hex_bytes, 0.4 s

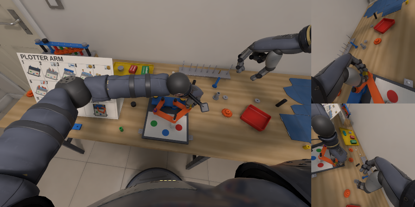R 299 283 313, 1 100 0, -54 0 84, 30, tips 16 24 124, 24 69 126, 7 70 125, -10 40 66, -22 39 59. L 160 488 321, -1 100 0, -80 -1 -61, 9, tips 15 -33 125, 23 -56 125, 6 -58 126, -11 -43 56, -22 -42 51. Base. Camera 1392, 0 83 56, 100 0 0

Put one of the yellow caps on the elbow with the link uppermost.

800800800800800800AF88008008008008008008008008008008008008008008008167F7807800800800FFF800800800800800800800800800800800800800800800800800800
